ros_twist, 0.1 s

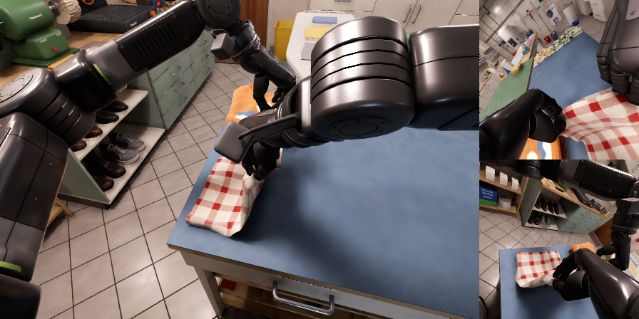R 371 61 1035, 0 0 -100, 71 71 0, 0, tips 16 43 123, 21 57 125, 4 55 125, -13 51 122, -27 53 109. L 538 61 1034, -1 0 -100, -22 98 0, 0, tips 16 -41 123, 21 -56 125, 4 -57 125, -13 -52 122, -28 -54 109. Base. Head 14 40. Camera 126 22 1319, 67 19 -72, 25 -97 -2

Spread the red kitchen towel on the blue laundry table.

right_twist: {linear: {x: 0.007, y: -0.083, z: -0.082}, angular: {x: 0.00, y: 0.00, z: 0.00}}
right_gripper: {position: 0.000}
right_thumb: {thumb_x: 0.000, thumb_y: 0.000, thumb_z: 0.000}
right_index: {index_x: 0.000, index_y: 0.000, index_z: 0.000}
right_middle: {middle_x: 0.000, middle_y: 0.000, middle_z: 0.000}
right_ring: {ring_x: 0.000, ring_y: 0.000, ring_z: 0.000}
right_little: {little_x: 0.000, little_y: 0.000, little_z: 0.000}
left_twist: {linear: {x: -0.003, y: -0.078, z: -0.076}, angular: {x: 0.00, y: 0.00, z: 0.00}}
left_gripper: {position: 0.001}
left_thumb: {thumb_x: 0.000, thumb_y: 0.000, thumb_z: 0.000}
left_index: {index_x: 0.000, index_y: 0.000, index_z: 0.000}
left_middle: {middle_x: 0.000, middle_y: 0.000, middle_z: 0.000}
left_ring: {ring_x: 0.000, ring_y: 0.000, ring_z: 0.000}
left_little: {little_x: 0.000, little_y: 0.000, little_z: 0.000}
cmd_vel: {linear: {x: 0.000, y: 0.000}, angular: {z: 0.00}}
head: {pan: 0.00, tilt: 0.00}
